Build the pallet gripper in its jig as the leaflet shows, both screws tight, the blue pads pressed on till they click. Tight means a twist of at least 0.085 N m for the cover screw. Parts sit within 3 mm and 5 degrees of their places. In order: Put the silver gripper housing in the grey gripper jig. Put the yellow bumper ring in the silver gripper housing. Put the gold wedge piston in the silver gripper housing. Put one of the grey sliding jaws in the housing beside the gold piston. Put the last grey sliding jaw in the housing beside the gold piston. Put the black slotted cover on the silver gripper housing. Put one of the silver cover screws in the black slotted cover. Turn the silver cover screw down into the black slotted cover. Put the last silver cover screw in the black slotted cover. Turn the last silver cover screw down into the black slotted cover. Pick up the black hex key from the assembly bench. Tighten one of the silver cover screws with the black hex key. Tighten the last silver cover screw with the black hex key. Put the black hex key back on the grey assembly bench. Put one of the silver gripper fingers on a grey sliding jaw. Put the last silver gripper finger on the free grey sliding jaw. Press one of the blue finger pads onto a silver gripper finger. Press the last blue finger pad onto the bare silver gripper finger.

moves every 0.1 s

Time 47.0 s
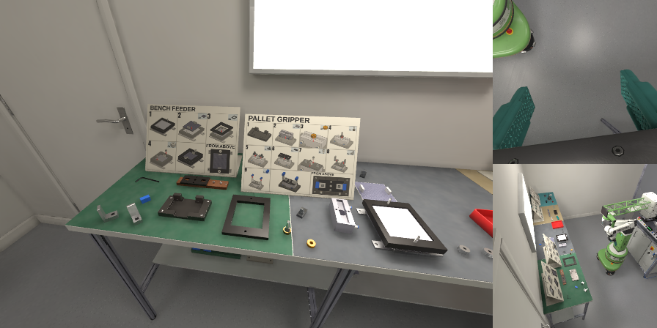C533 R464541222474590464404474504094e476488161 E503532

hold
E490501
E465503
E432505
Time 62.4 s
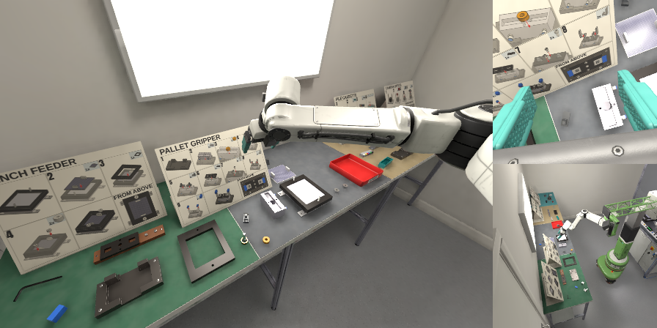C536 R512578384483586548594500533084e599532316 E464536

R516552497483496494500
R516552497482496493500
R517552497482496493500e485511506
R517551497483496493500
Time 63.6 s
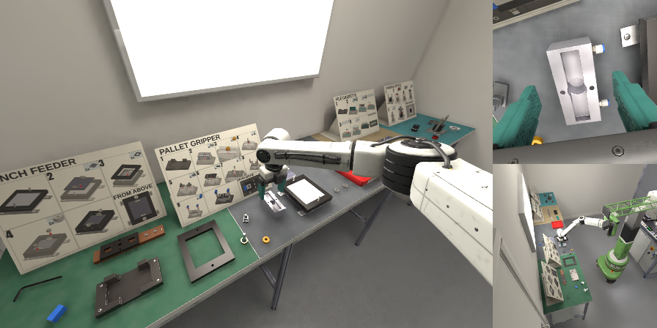C536 R526628381500600499589500545078e583549320 E464536

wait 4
R500499500
hold
R500499500
hold
hold
R503507495
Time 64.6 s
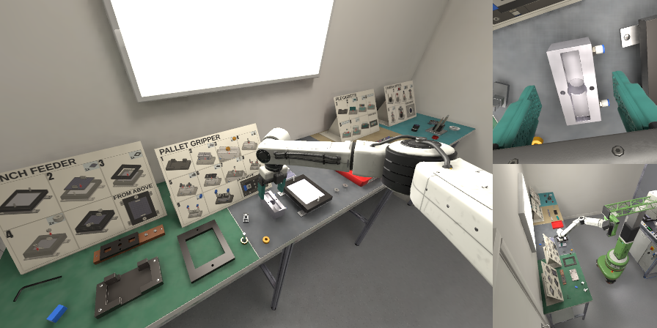C536 R526628381500600500590500545078e583549320 E464536

R505515490
R505520490500501500500
R502520494
R501516497
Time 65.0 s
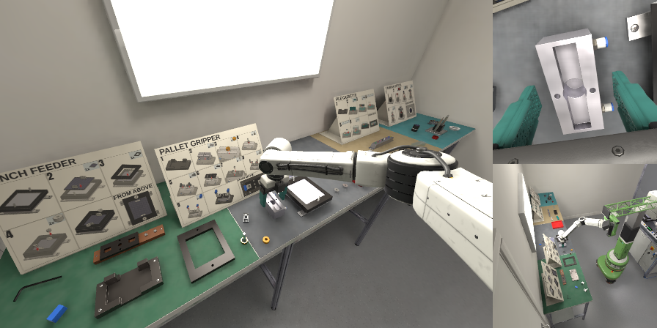C536 R528636378500600500590500544078e585553319 E464536

R500511498
R500505500
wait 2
R500500500500500500460
R500500500500500500460
R500500499500500500460
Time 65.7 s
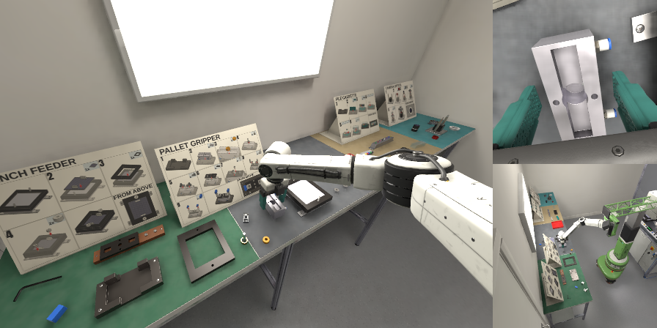C536 R528638378500600500590500544078e585555318 E464536

hold
R501499500
R500499500500500500460
R500499500500500500460
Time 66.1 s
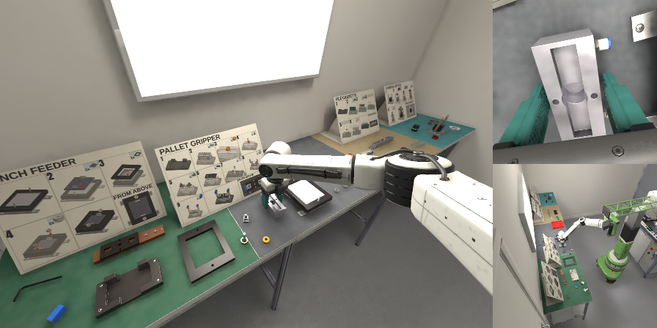C536 R528638378500600500590500544054e585555318 E464536

R500500500500500500460
R500500500500500501490
R500500500500500500490
R500500500500500500490
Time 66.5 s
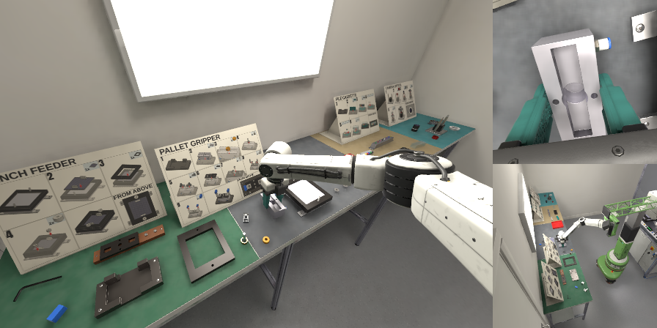C536 R528638378500600500590500544050e585555318 E464536

hold
hold
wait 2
R500486500e504490501
R500471500e508481502
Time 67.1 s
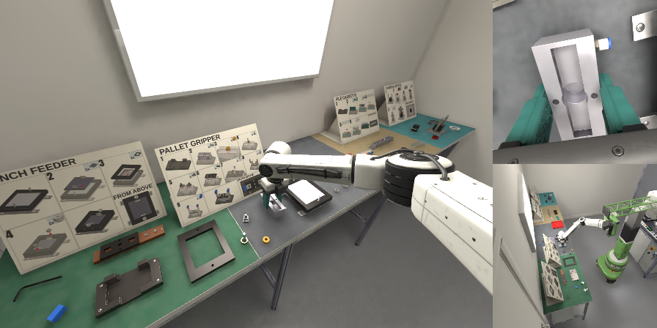C536 R528637377500600499590500544050e586554318 E464536

R499456500501501500500e509476503
R495452496500502500500e510475501
R485457487500506500500e504478503
R474468477500511500500e499485503
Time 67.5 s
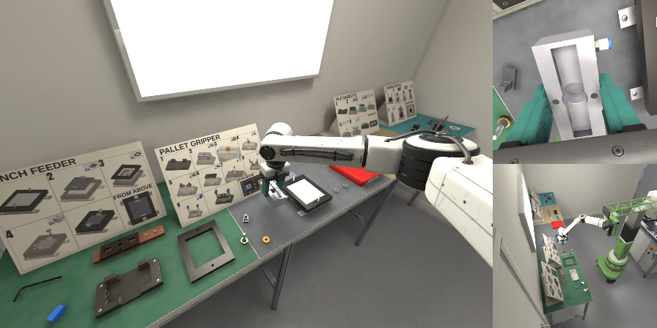C536 R525619375500600500592500540050e589545319 E464536

R465483470500514500500e494492503
R461493466500516500500e488500504
R458498464500517500500e485503504
R457498463500518500500e480505505
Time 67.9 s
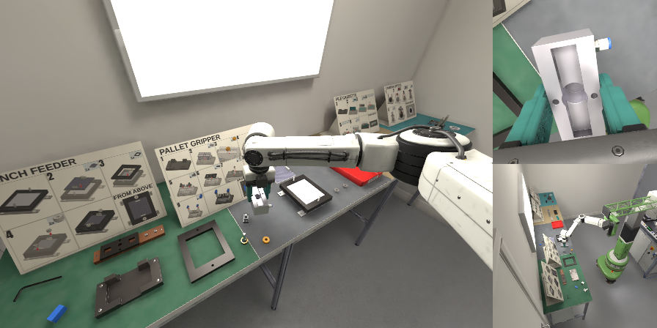C536 R509615361500600501598500518050e585544321 E464536

R458499462499518500500e478505505
R458498463499518501500e475506505
R458498464500518501500e474507504
R458498463500518500500e469507504
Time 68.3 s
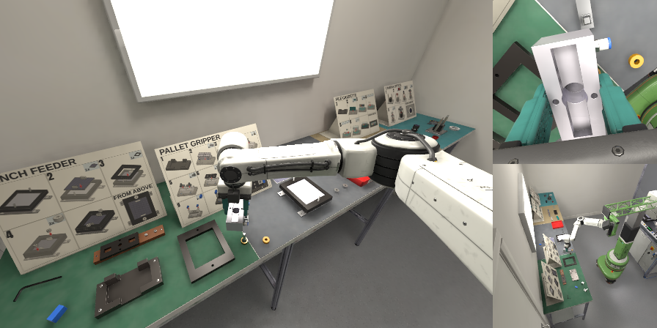C536 R492615346500600500600500491050e574547323 E464536

R458498463500518500500e468507503
R458498463500518500500e465506502
R458498463500518500500e462505501
R458498463499517500500e461506499
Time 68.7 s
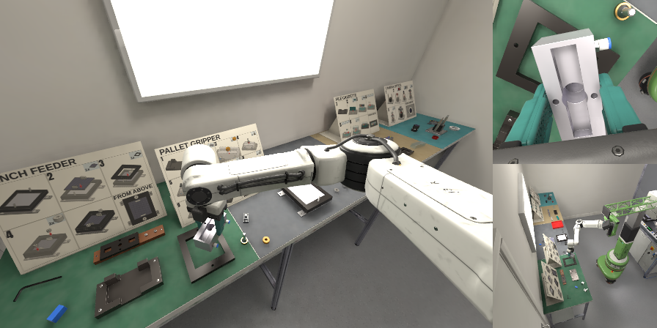C536 R474615330500600500594500465050e559549323 E464536

R458498463500517500500e460506497
R458498463500518500500e460505495
R458498463500518501500e459505493
R458498464500518501500e457506490
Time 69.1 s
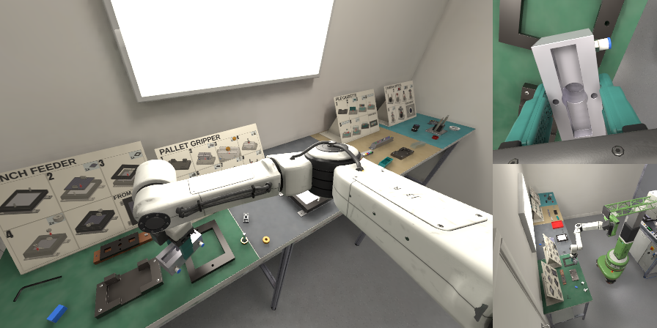C536 R456615314500600500582500442050e542552321 E464536

R459498463500518500500e456504488
R459498463500518500500e455504485
R459498464500517500500e457503483
R461499466500516500500e459503481
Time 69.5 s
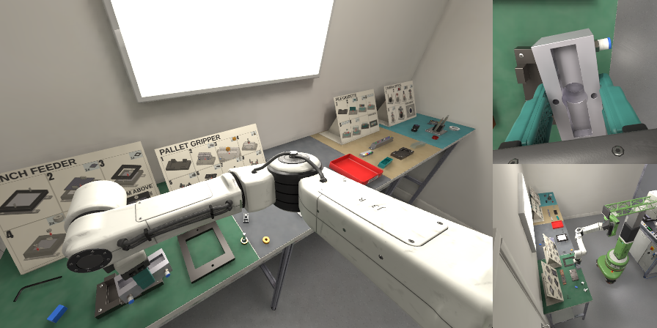C536 R438616298500600500564500423050e523554315 E464536

R469504473500513500500e468504483
R479511481500509501500e478508486
R490514491500505501500e490508492
R497512497e497506496
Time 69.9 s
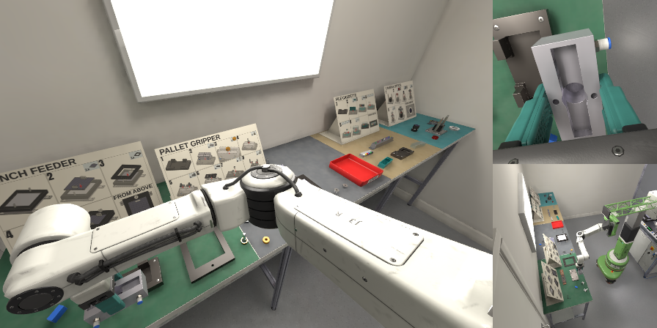C536 R429620290500600500552500414050e513557309 E464536

R500506500e500503499
hold
hold
hold
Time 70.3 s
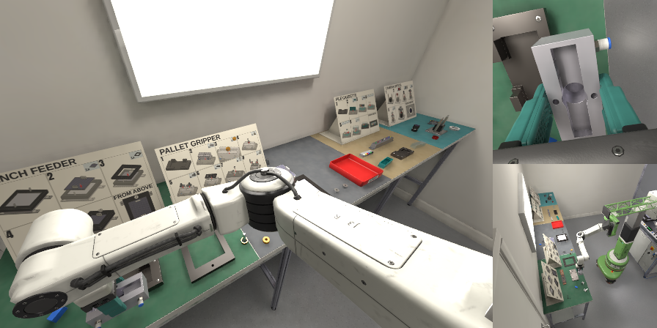C536 R428622290500600500552500414050e513558308 E464536

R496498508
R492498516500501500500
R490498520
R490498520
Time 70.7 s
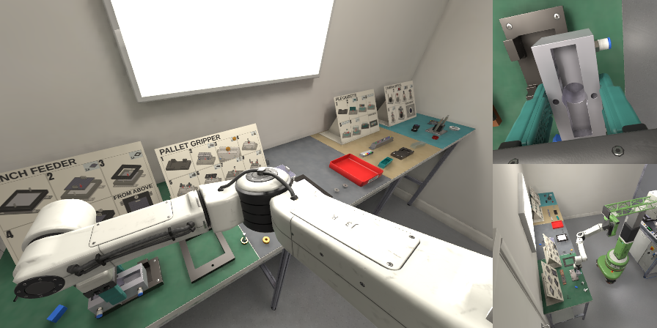C536 R425622296500600500551500414050e511557307 E464536

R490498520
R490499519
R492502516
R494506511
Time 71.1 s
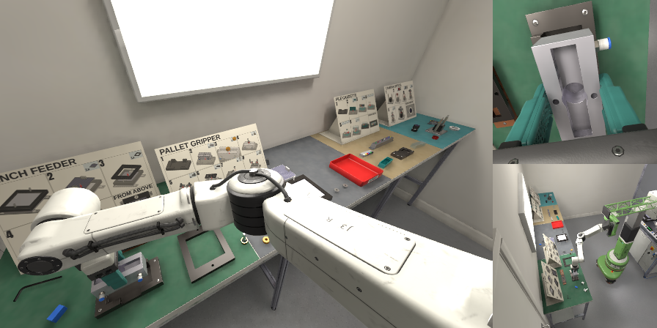C536 R421623304500600500551500414050e507556305 E464536

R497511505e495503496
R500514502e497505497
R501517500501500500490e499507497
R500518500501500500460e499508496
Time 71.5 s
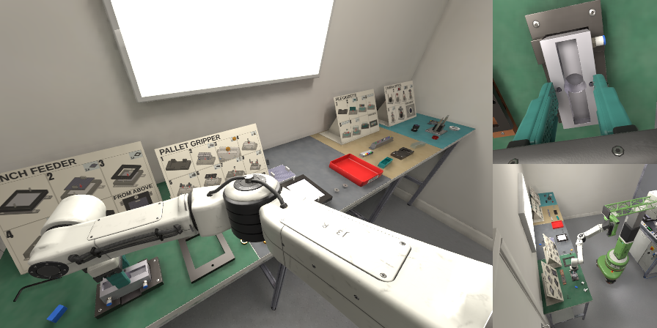C536 R421630305500600500551500414040e506558304 E464536

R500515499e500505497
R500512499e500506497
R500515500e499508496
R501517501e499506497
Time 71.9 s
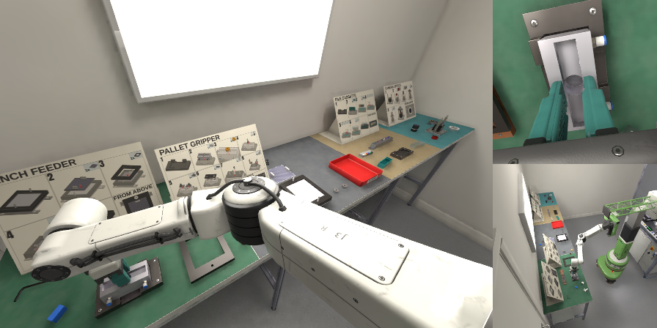C536 R420631305499600500551500414017e505560303 E464536

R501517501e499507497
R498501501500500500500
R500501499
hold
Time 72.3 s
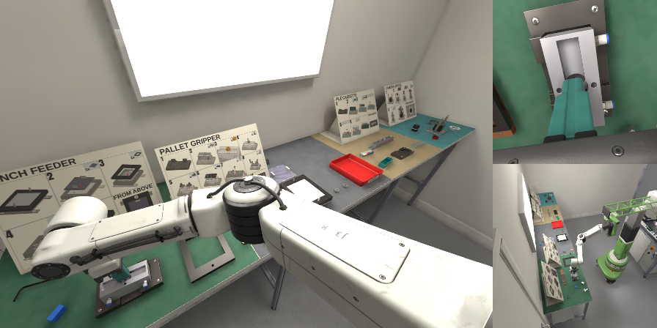C536 R420630305499600499552500414000e506559303 E464536

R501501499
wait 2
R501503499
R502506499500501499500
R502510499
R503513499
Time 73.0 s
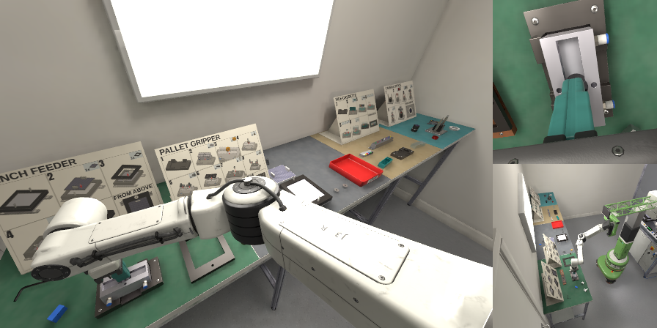C536 R420631305499600500551501414000e506559303 E464536

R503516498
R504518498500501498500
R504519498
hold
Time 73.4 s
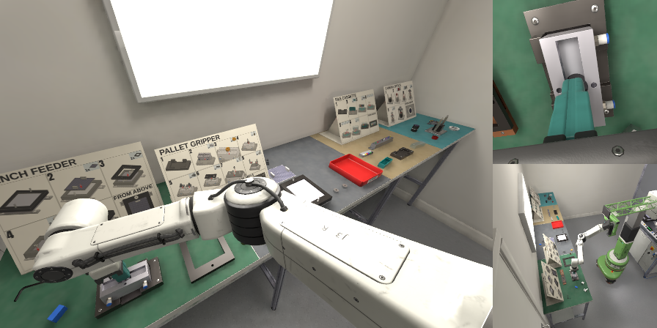C536 R420631305497600501551502414000e506560304 E464536

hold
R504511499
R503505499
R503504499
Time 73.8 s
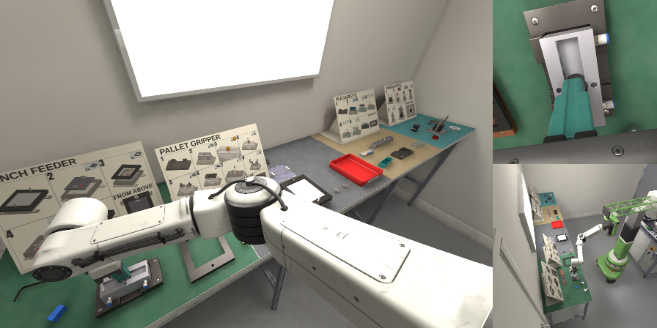C536 R420630305498600500550501414000e506560303 E464536

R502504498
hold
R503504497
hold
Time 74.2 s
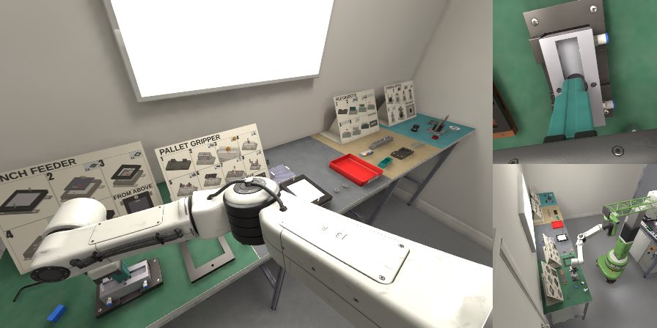C536 R420630304499600501550501414000e506560303 E464536

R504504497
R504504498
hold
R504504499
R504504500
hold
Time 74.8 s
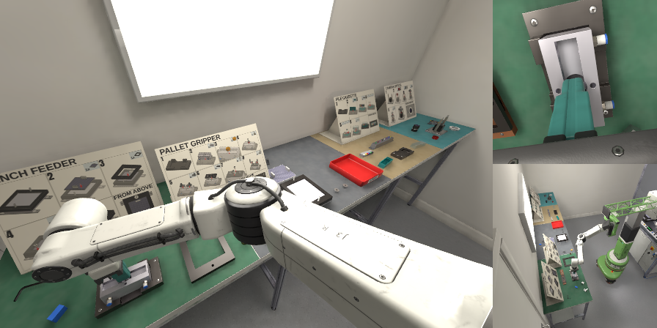C536 R420630305499600500550501414000e506560303 E464536

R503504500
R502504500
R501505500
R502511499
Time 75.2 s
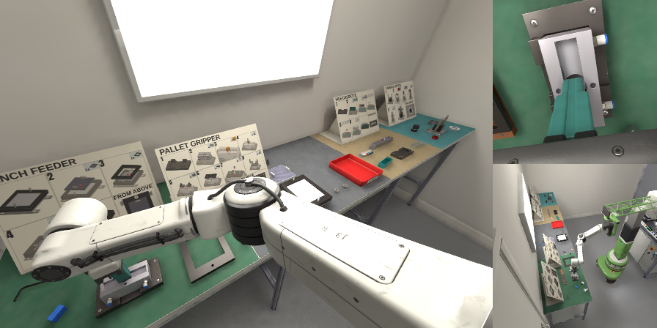C536 R420630305499600500550501414000e506560303 E464536

R502518499e497504496
R502518499e497504496
hold
hold
R501506501
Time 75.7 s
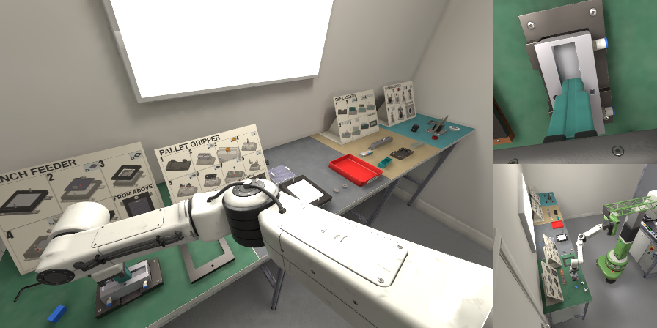C536 R420633304499600500550500414000e506561303 E464536

R500504501
R499503500
hold
R499504498
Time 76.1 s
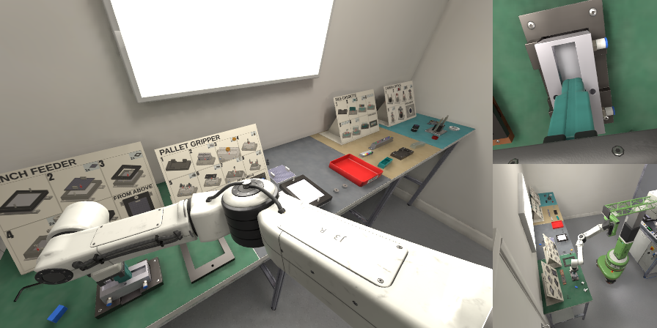C536 R420633304500600500550500414000e505560303 E464536

hold
R501504497
hold
R502504498
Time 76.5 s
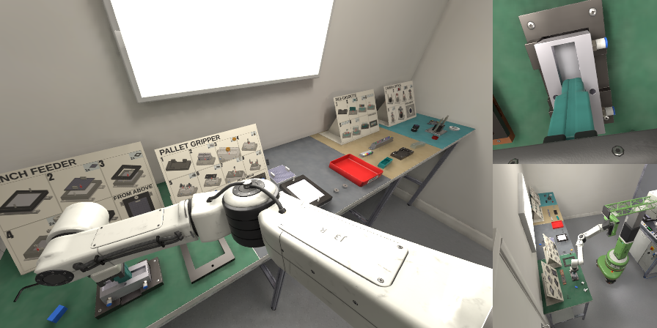C536 R421633304500600500550501413000e506560303 E464536

R503504499
hold
R503503500
R502503501
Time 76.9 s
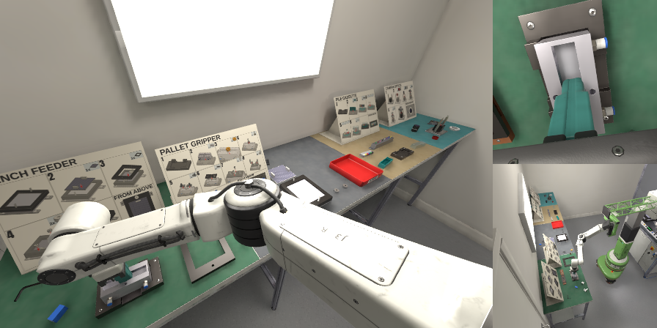C536 R421633305499600500550500413000e506561303 E464536

R501503501
R500503501
R499504501
R500506500
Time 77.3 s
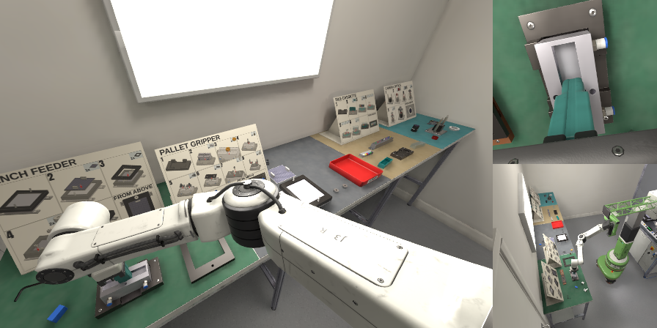C536 R420633305500600500550500414000e506561303 E464536

R501509500
R501509499
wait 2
R501505499
R502501499
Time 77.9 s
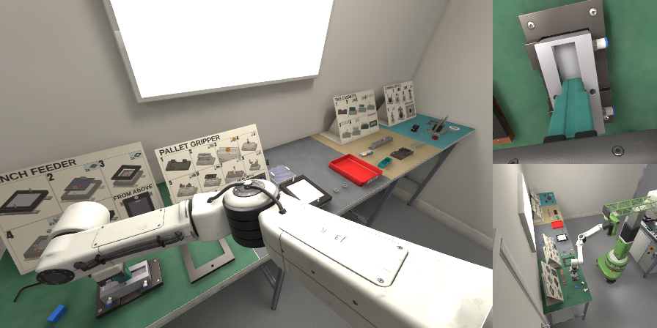C536 R420633304499600500550500414000e506561303 E464536

R502496499
R501492499
R500488500
R500486499500500499540
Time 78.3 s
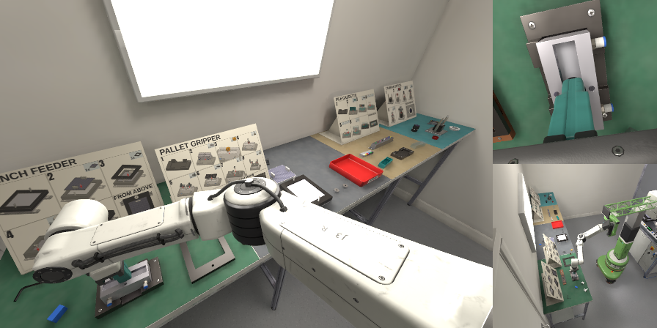C536 R421631304500600500550500414000e506560303 E464536

R500485500500500500540
R500484500500500500540
R501484500500500500540
R500487499500500500540
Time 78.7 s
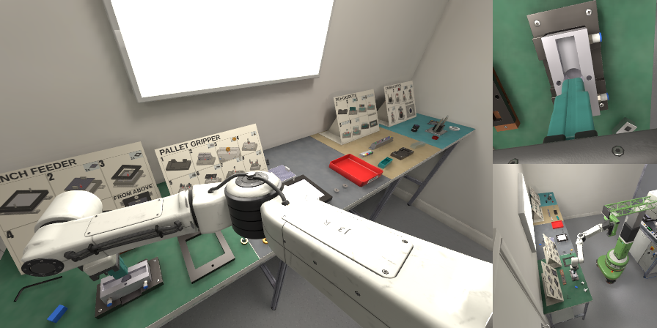C536 R421624304500600500550500414002e507557305 E464536

R500493500500500500540
R500497500500500500540
R500499500500500500540
R500500500500500500540
